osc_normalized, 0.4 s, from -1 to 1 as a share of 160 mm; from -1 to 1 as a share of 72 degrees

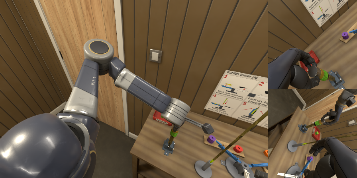R 419 -238 245, 39 -3 -92, 9 100 0, 44, tips 15 17 124, 23 76 125, 6 76 125, -10 40 66, -22 39 60. L 476 81 215, 0 1 -100, -100 -4 0, 24, tips 16 -26 124, 24 -66 125, 6 -65 125, -10 -40 58, -21 -39 53. Base. Camera 102 51 698, 62 47 -63, 60 -80 0

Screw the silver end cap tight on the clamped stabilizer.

[0.002, 0.002, 0.000, 0.000, 0.000, 0.000, 0.07, 0.000, 0.000, 0.000, 0.000, 0.000, 0.000, 0.000, 0.000, 0.000, 0.000, 0.000, 0.000, 0.000, 0.000, 0.000, 0.001, 0.004, -0.002, 0.002, 0.002, -0.489, 0.82, 0.001, -0.017, -0.007, -0.004, 0.017, -0.005, 0.000, 0.006, -0.006, -0.005, -0.008, -0.012, -0.002, -0.007, -0.011, 0.000, 0.000, 0.000]
